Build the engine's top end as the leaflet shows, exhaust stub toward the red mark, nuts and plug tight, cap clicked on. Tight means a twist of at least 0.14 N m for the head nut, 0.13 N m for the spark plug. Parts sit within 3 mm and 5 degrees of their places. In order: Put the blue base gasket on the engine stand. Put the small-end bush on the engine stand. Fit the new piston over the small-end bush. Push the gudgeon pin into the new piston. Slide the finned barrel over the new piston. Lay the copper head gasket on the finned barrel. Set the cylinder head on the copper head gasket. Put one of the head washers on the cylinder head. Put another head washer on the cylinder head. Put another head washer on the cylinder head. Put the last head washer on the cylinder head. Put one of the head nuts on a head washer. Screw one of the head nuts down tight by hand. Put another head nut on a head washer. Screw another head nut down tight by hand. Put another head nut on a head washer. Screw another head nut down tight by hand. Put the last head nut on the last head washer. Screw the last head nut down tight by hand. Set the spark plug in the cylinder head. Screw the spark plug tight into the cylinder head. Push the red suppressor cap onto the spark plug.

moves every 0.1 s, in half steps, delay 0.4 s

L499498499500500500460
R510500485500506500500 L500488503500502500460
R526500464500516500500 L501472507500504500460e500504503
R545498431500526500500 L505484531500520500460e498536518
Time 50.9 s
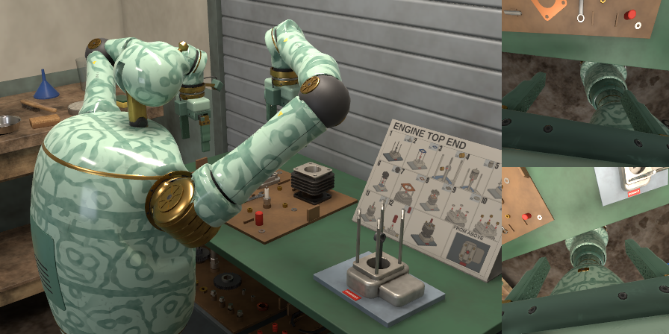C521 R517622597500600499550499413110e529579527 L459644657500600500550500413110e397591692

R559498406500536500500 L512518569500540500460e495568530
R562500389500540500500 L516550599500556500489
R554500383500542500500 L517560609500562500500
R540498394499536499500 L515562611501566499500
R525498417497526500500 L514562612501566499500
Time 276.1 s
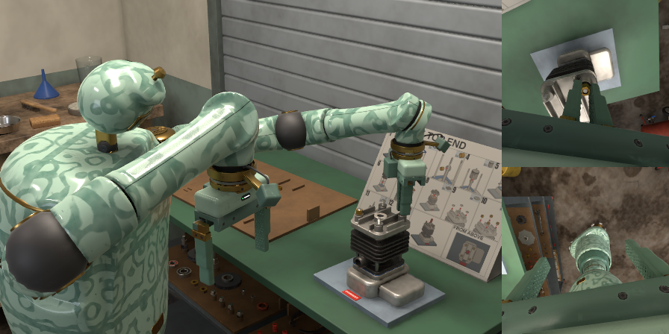C521 R490622462499600500434499425110e437588417 L578656571500600500478500403012e520622609

L499498504501622499500e499500501
L499498504501622499500e499500501
L500498503500622500500e497502500
L500498503500622500500e500498500
L500498503500622497500e500496506
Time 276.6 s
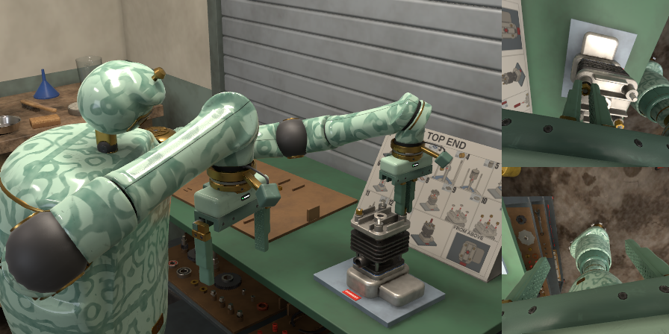C521 R490622462499600500434499425110e437588417 L578656571500600500406500465012e520625608

L500498503500624497500e500500503
L500498503500624500500e497500500
L500498503500622500500e497502500
L500498503500620497500e500502503
L500498503500622497500e500500503
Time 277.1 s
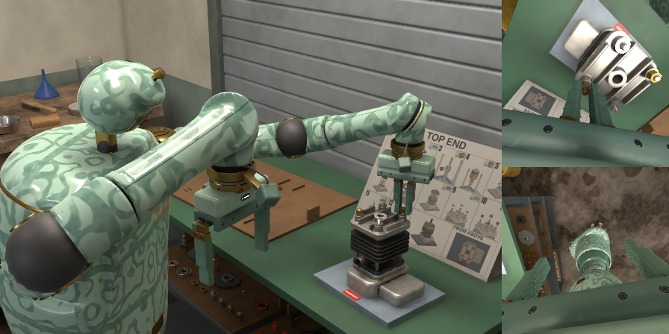C521 R490622462499600500434499425110e437588417 L578656571500600500426500567012e520625608

L500498503499620499500e500498503
L500498503500620500500e499498501
L500498503500624500500e500500500
L500498503499616499500e500502503
L500498503499574499500
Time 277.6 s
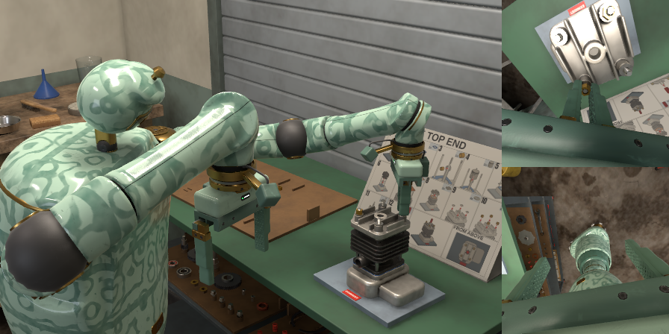C521 R490622462499600500434499425110e437588417 L578656571500600500526500597012e520625608

hold
hold
hold
hold
hold
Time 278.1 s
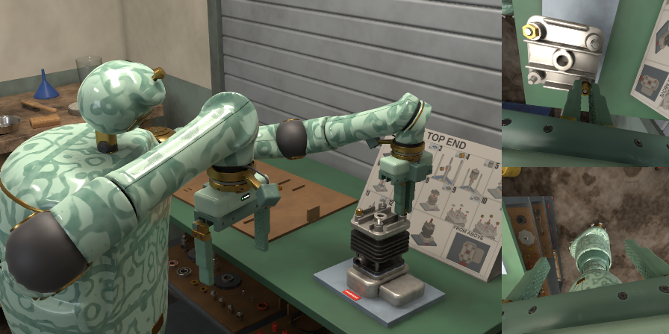C521 R490622462499600500434499425110e437588417 L578656572500600500586500551012e521625608

L499498501500500500500
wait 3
L499498501500450500510
L500498503500402500500
L499498501500380500500
L499498501500378500500
L499498499500380500500
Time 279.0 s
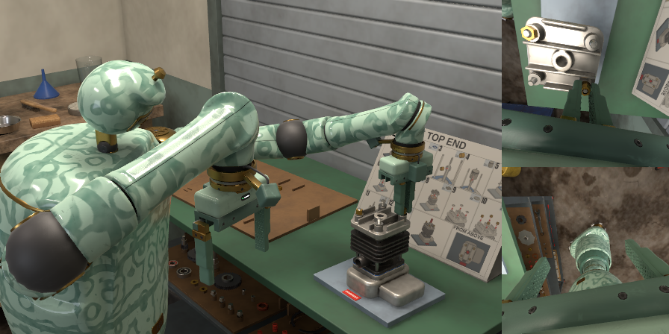C521 R490622462499600500434499425110e437588417 L578656572500600500585500553012e520625608

L499498499500378500500
L499500501500378500500
L499498501500378500500
L500498500499378501500
L499498499499378501500
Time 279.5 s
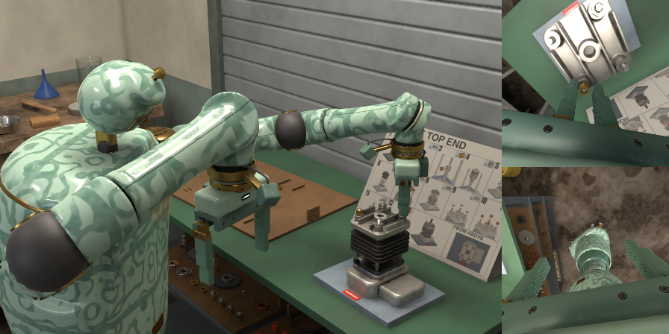C521 R490622462499600500434499425110e437588417 L578656572501600500484500599022e520619611

L497498500500380500500
L499498501500380500500
L499498501500380500500
L500498500499378501500e496474496
L499498499499380501500
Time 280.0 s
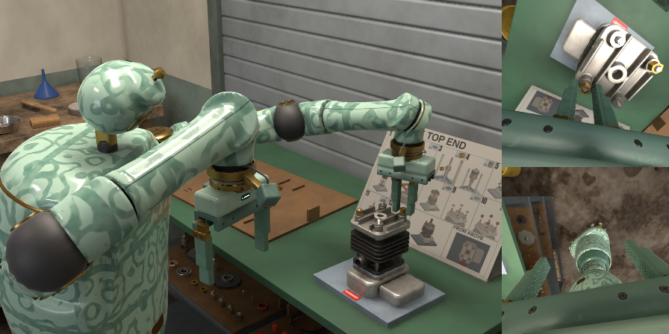C521 R490622462499600500434499425110e437588417 L578656572501600500409500541022e519613612

L499498499499378501500
L499498501500380500500
L499498501500380500500
L499498501500378500500
L499498499499378501500
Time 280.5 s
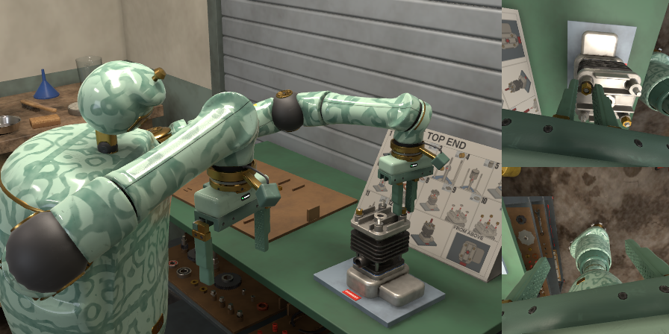C521 R490622462499600500434499425110e437588417 L578656572500600500422500438022e518607611

L500498500499380501500e499492496
L499498501500378500500e501502501
L499500501500378500500
L499500501500386500500e501502501
L500498500500426500500
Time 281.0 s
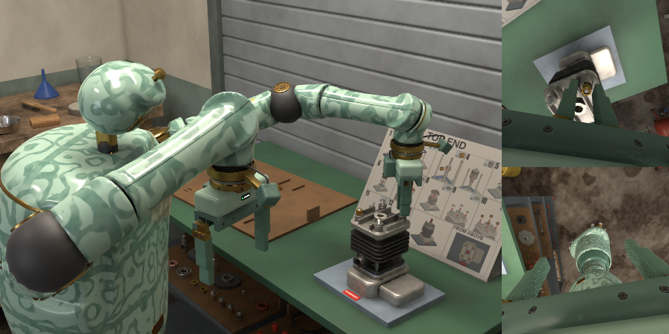C521 R490622462499600499434499425110e437588417 L578656572500600500518500402022e517603610

hold
hold
hold
hold
L497500500500548500478
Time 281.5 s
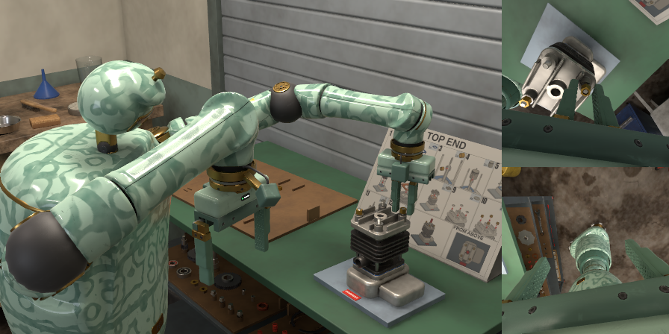C521 R490622462499600500434499425110e437588417 L578656572500600501587500451022e517603610

L497500500500596500500
L499500501500618500500
L499500501500622500500
L499500501500622500500
L499500501500622500500
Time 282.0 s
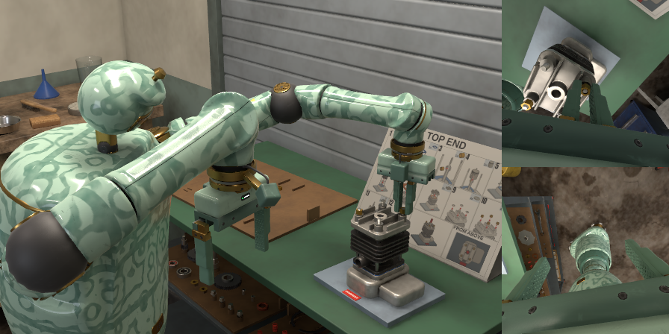C521 R490622462499600500434499425110e437588417 L578656572500600500567500426013e517605611

L497500503500622500500
L497500503500620500500
L497500503500622500500
L497500503500622500500
L497500503501622499500
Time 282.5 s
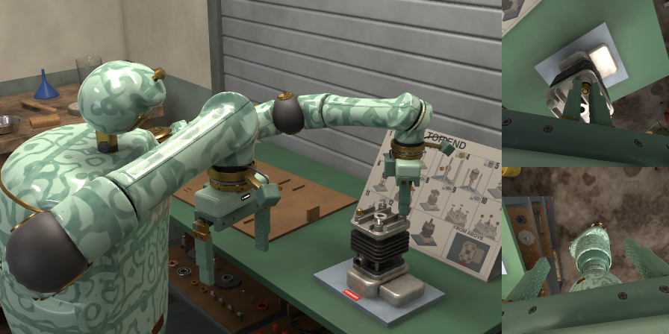C521 R490622462499600500434499425110e437588417 L578656571500600500465500406012e519612611

L499500504500620497500
L499500504499620499500
L499500504500620500500
L499500504501622499500
L500500503501622499500
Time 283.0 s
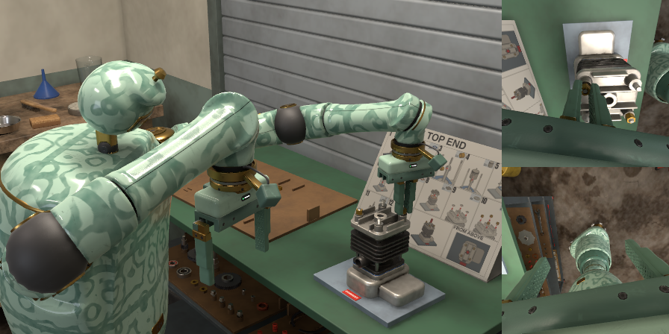C521 R490622462499600500434499425110e437588417 L578656571500600500401500488012e520618611

L500500503501624499500
L500500503500620497500
L501500504500620497500e500508500
L501500504499622499500e500498503
L500500503499620499500e500494506
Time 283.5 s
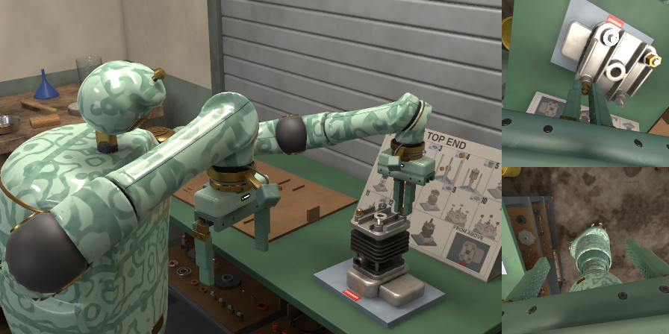C521 R490622462499600500434499425110e437588417 L578656571500600500444500583012e520624609

L500500503501622499500
L500500503501622499500e499504501
L500500503499614499500
L500500503499572499500
L500500503500528500500
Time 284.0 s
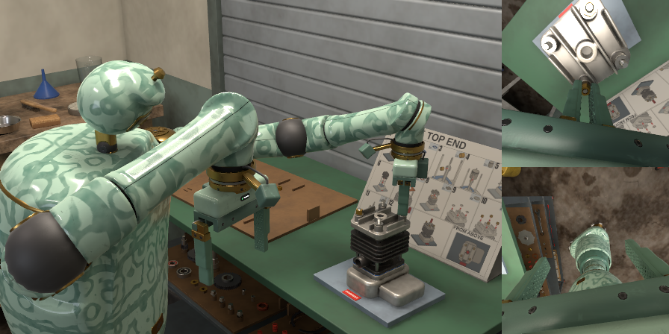C521 R490622462499600500434499425110e437588417 L578656572500600500547500588012e521625608

hold
hold
L499500501500450500510
L499500501500402500500
L500498500500378500500
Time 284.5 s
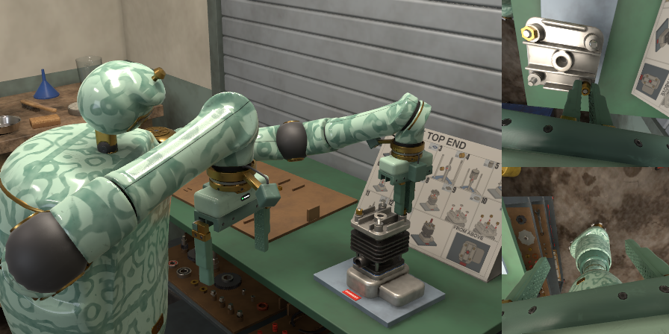C521 R490622462499600500434499425110e437588417 L578656572500600500586500550012e521626608

L499496499500378500500
L499498499500376500500
L500498500500378500500
L499498501499380501500
L499498501499380501500
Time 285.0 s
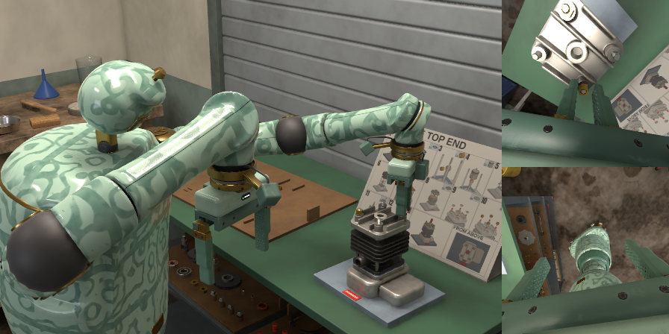C521 R490622462499600500434499425110e438588417 L578656572500600501527499596022e520622610

L499498501500380500500
L499498499500380500500
L499498499500378500500
L497498500500378500500
L499498501500378500500
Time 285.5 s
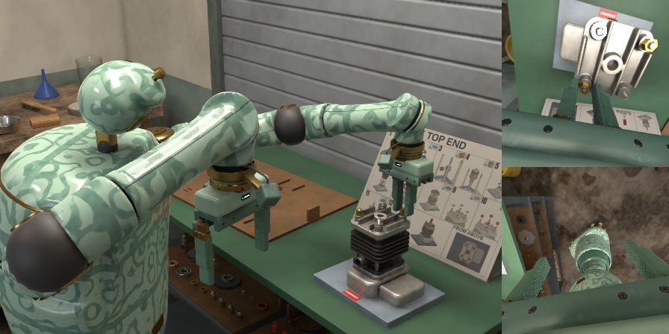C521 R490622462499600499434499425110e437588417 L578656572500600500427500568022e519616611

L499498501499378501500
L500500500499380501500
L500498500500378500500e493470496
L499498499500378500500
L497498500499378501500
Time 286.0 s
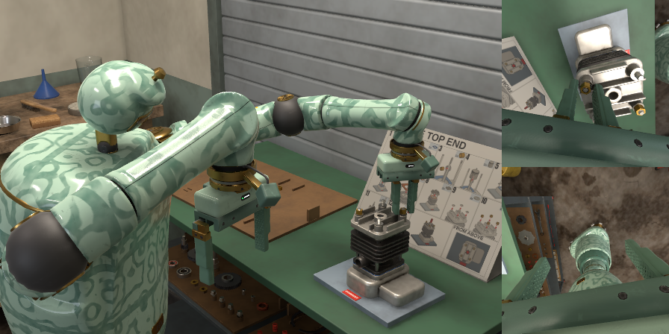C521 R490622462499600499434499425110e437588417 L578656572501600500406501467022e518611612

L499498501499380501500
L499498501500380500500
L500498500500378500500e497490497
L497498500500378500500e499498501
L499498501500380500500e503506503
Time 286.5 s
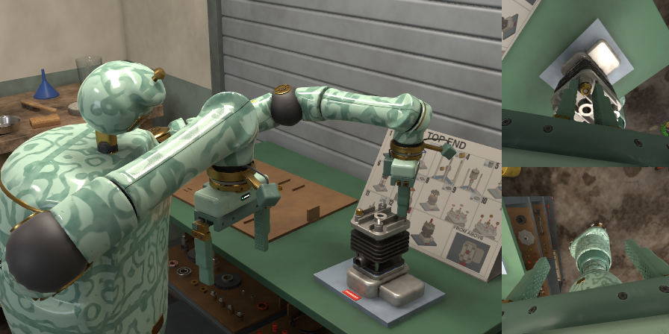C521 R490622462499600500434499425110e437588417 L578656572500600500486500401022e517605610

L499500501500388500500
L500500500499428501500
L500498500500472500500
hold
L499498501500500500500
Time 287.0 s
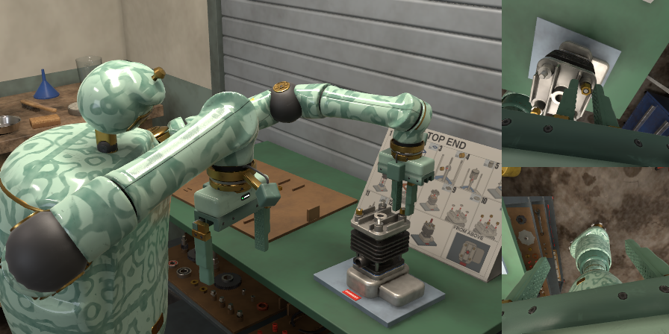C521 R490622462499600499434499425110e437588417 L578656572500600501580500440022e517603610

hold
hold
hold
hold
L497500500499548499478
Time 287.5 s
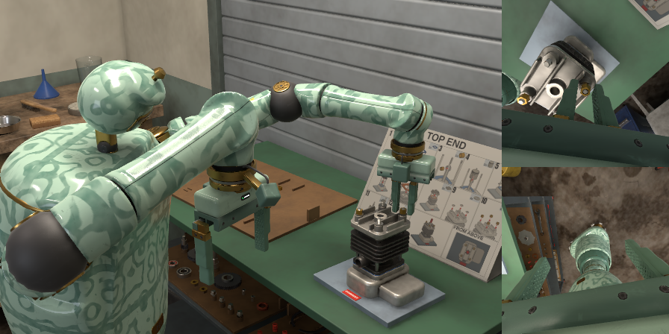C521 R490622462499600500434499425110e437588417 L578656572500600501587500451022e517603609

L499500499499596499500
L499500501500620500500
L499500501500622500500
L499500501500622500500
L499500501500622500500
L497500503501622499500
L497500503501622499500
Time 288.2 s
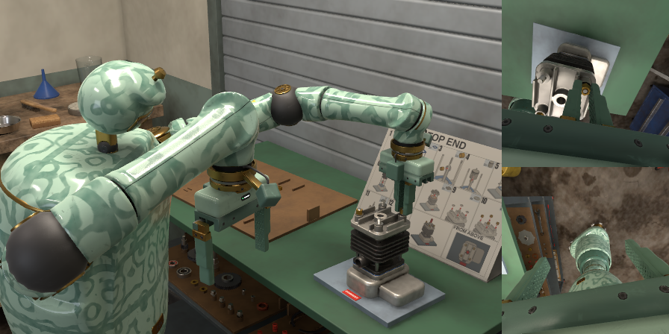C521 R490622462499600500434499425110e437588417 L578656572500600500530500404012e518607611

L497500503500622500500e503516500
L497500503500620500500
L497500503500620500500
L499500504500622500500
L499500504501622499500
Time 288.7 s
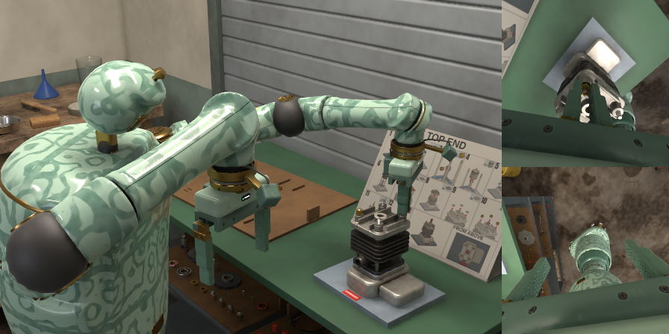C521 R490622462499600500434499425110e437588417 L578656571500600500436500423012e519613611

L499500504501622499500
L499500504501620499500
L499500504499620499500
L500500503499620499500
L500500503500620497500
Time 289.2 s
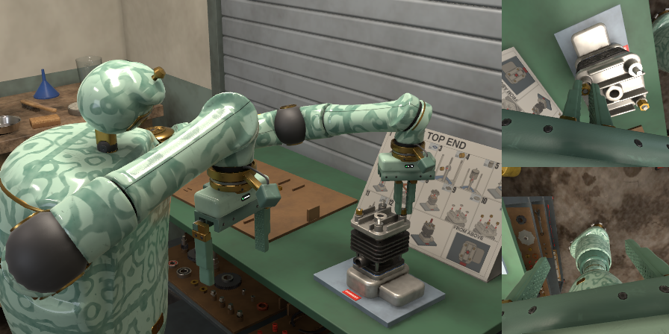C521 R490622462499600500434499425110e437588417 L578656571500600500405500532012e520619610

L501500504500620497500
L501500504501622499500e501512496
L500500503501620499500e500502500
L500500503500620497500e501498504
L500500503499622499500e500500503
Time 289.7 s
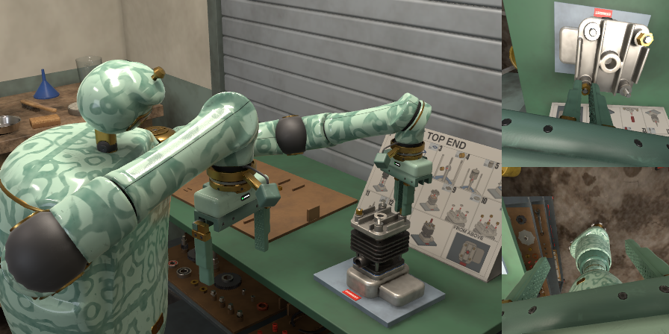C521 R490622462499600500434499425110e437588417 L578656571500600500473500596012e520625608

L500500503500612500500
L500500503500574500500e500504497
L500500503500528500500
hold
hold
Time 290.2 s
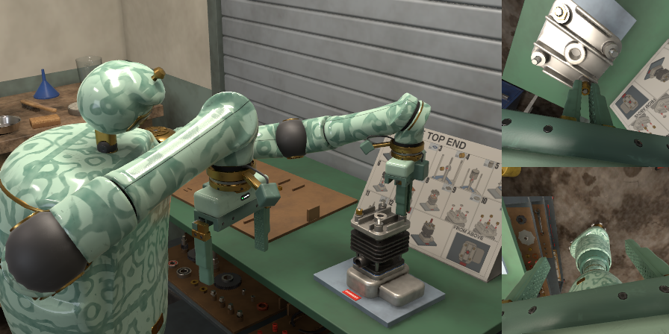C521 R490622462499600500434499425110e437588417 L578656572500600500573500569012e521626608

hold
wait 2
L500500500500452500510
L500500500500402500500
L499498501500378500500
L499498501500380500500
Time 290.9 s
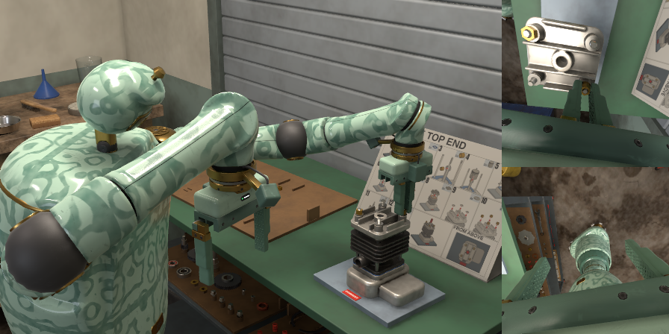C521 R490622462499600500434499425110e437588417 L578656572500600500586500551012e521626608

L499498499500378500500
L499498499501378501500
L499498501500380500500
L499498501500378500500
L499498501500378500500
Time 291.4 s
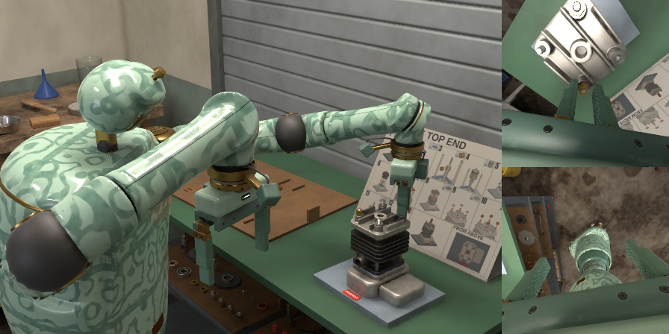C521 R490622462499600500434499425110e437588417 L578656572501600500505500600022e520620610

L499498499499380501500
L499498499500380500500
L500498500500380500500
L499498499500378500500e496474499
L497498500499378501500
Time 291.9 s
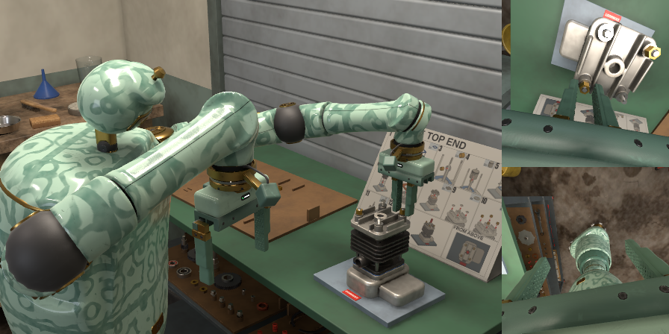C521 R490622462499600499434499425110e437588417 L578656572500600501420500559022e519615611

L499498501500378500500
L499498501500380500500
L497498500500380500500e494472494
L500498500500378500500
L500498500500378500500
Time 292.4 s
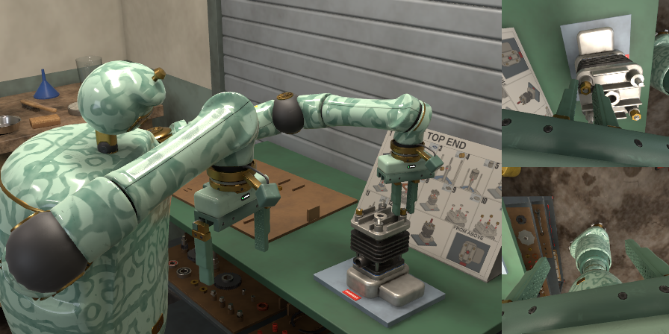C521 R490622462499600500434499425110e437588417 L578656572500600500410500456022e518609611

L500500500499378501500e497492497
L499498501499378499500e501500504
L499498501500378500500
L499498501500380500500e500498500
L499498499500388500500e501504501
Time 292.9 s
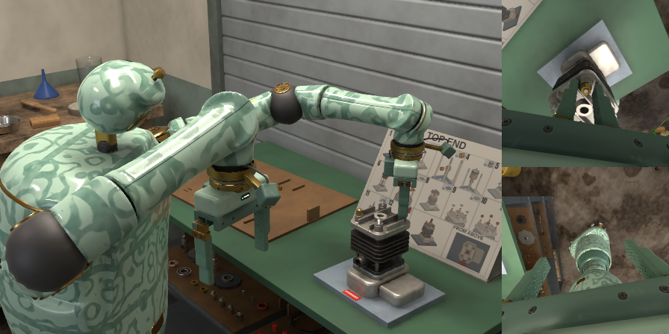C521 R490622462499600500434499425110e437588417 L578656572500600501497501400022e517603610

L499500501500428500500
L499500501500470500500
hold
hold
L500498500
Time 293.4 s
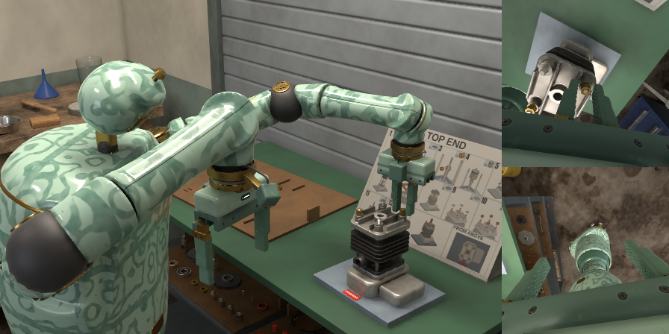C521 R490622462499600500434499425110e437588417 L578656572500600501584500446022e517604610

hold
L499498499499526499478
L497500500499572499500
L499500501500608500500
L499500501500620500500
L499500501500622500500
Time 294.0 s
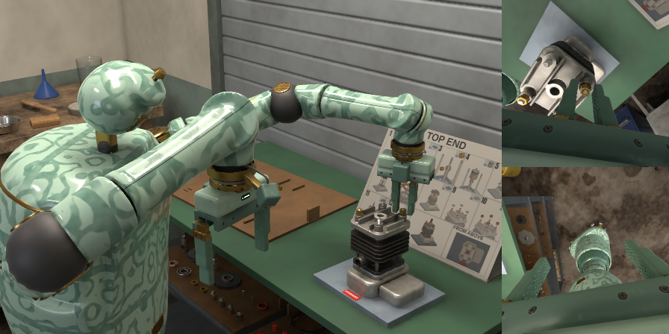C521 R490622462499600500434499425110e437588417 L578656572500600500584500446013e517604610

L499500501500622500500
L497500503500624500500
L497500503500622500500
L497500503501620499500
L497500503501620499500
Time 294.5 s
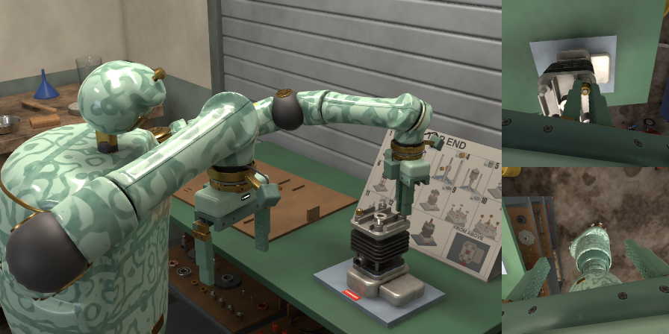C521 R490622462499600500434499425110e437588417 L578656571500600500508500400012e518610611

L497500503500622500500
L499500504500622500500
L499500504500622500500
L499500504501620499500
L499500504500622497500
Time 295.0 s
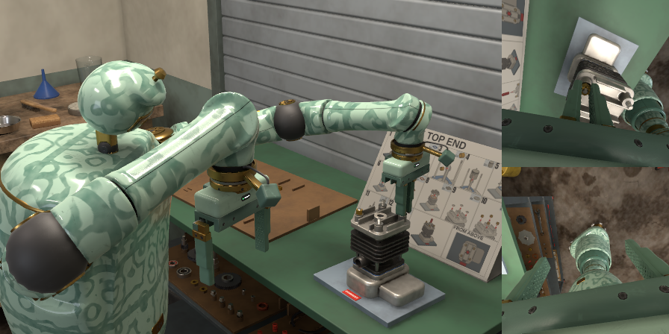C521 R490622462499600500434499425110e437588417 L578656571500600500415500447012e519616611

L499500504500624497500
L499500504501622499500
L501500504501620499500
L501500504501622499500e500512494
L501500504500620497500e501500501
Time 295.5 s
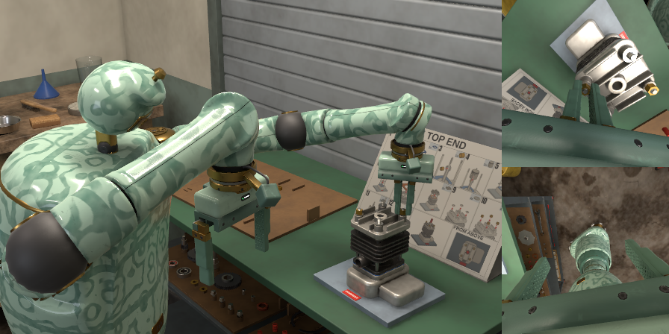C521 R490622462499600500434499425110e437588417 L578656571500600500414500551012e520622610

L501500504499620499500
L501500504500622500500e499504499
L500500503501624499500e500498503
L500500503500620497500
L500500503499594499500
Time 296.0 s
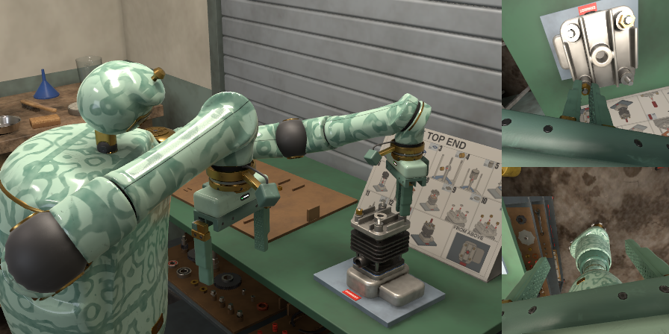C521 R490622462499600500434499425110e437588417 L578656571500600500505500600012e521625608

L501500501500548500500
hold
hold
hold
hold
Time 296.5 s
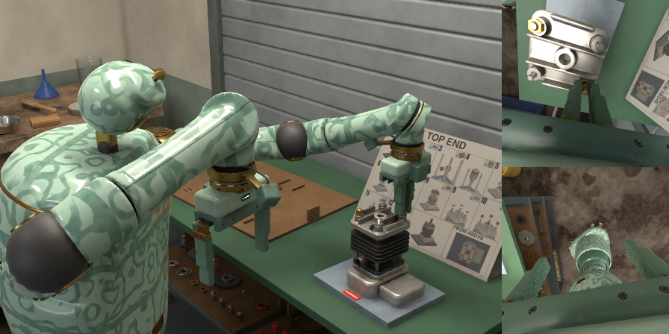C521 R490622462499600500434499425110e438588417 L578656572500600500585500552012e521627608

L500500500500500500500
hold
hold
hold
L500500500500500500500
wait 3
L500500500500448500510e498480510
L500500500500400500500
L499498501500378500500
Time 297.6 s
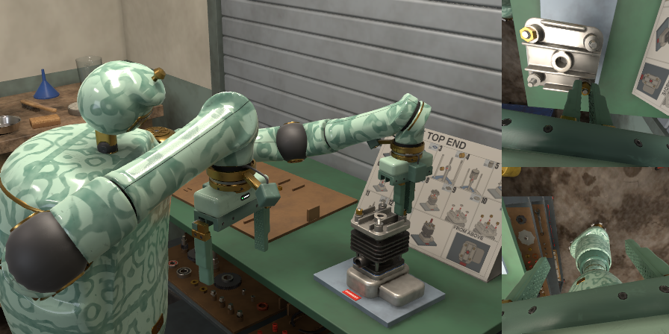C521 R490622462499600500434499425110e437588417 L578656572500600500587500550012e521627607

L499498501500378500500
L499496501500378500500
L500498500500380500500
L499498499500378500500
L497498500499378501500
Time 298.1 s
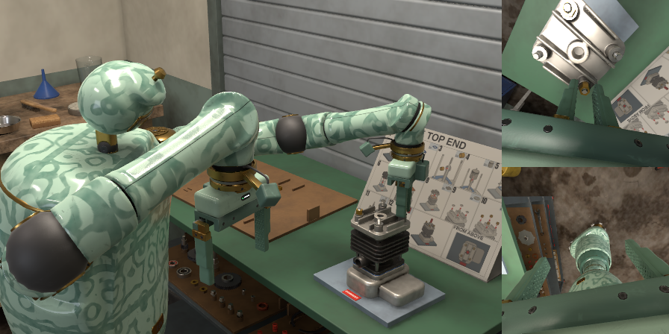C521 R490622462499600499434499425110e437588417 L578656572500600500527499596022e520621610

L499498501499380501500
L499498501500380500500
L500498500500380500500
L499498499500378500500
L499498501500376500500
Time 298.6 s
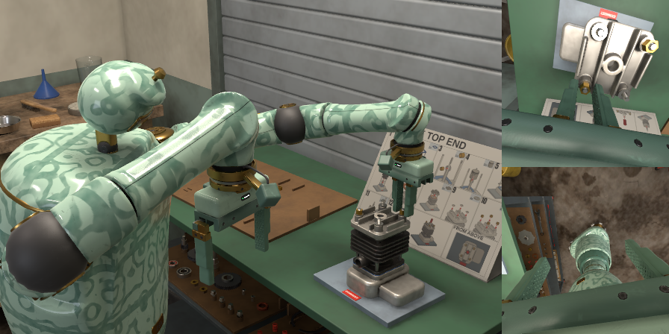C521 R490622462499600499434499425110e437588417 L578656572500600500420500560022e519616612

L497498500499380501500
L500498500499378501500
L500498500499378501500
L500498500500380500500
Re501500501 L497498500500380500500e494472494
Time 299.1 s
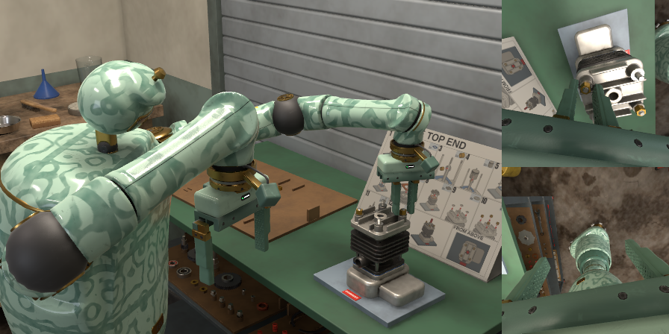C521 R490622462499600500434499425110e437588417 L578656572501600500406501467022e518610612

L499498501500380500500
L499498501500378500500
L499498501499378501500e500494497
L497498500499380501500e503504500
Re501502499 L499500501500380500500e501506501
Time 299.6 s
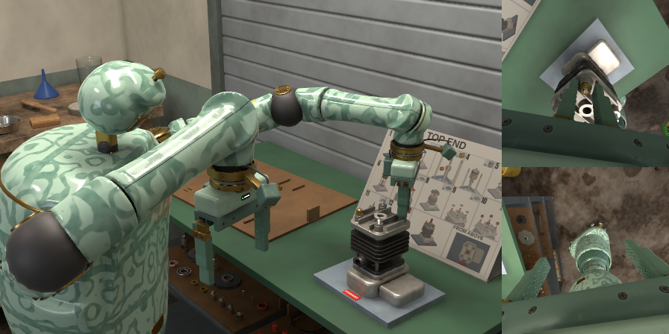C521 R490622462499600499434499425110e438588417 L578656572501600501497501400022e517604610

L500498500500386500500
L500498500500428500500
L497498500500470500500
hold
hold
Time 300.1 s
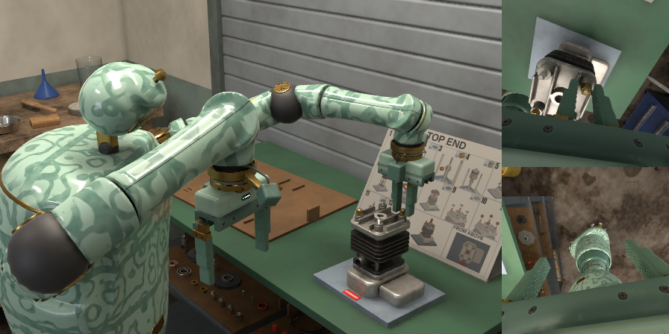C521 R490622462499600500434499425110e438589417 L578656572500600500580500440022e517603610

hold
L500500500
L500500500500526500478
L500500500500572500500
L499498501500606500500
L499500501500620500500
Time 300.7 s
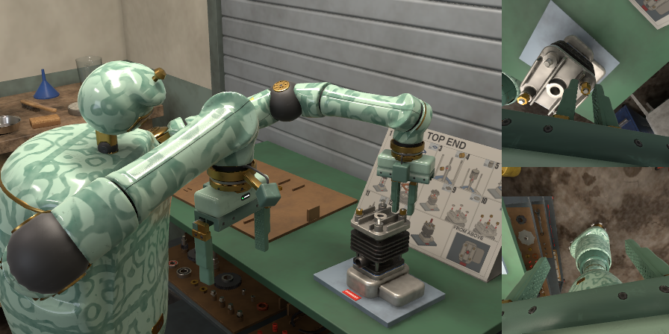C521 R490622462499600500434499425110e438589417 L578656572500600500587500451022e516603610

L499500501500620500500
L499500501500620500500
L499500501500622500500
L499500501500620500500
L497500503500618500500
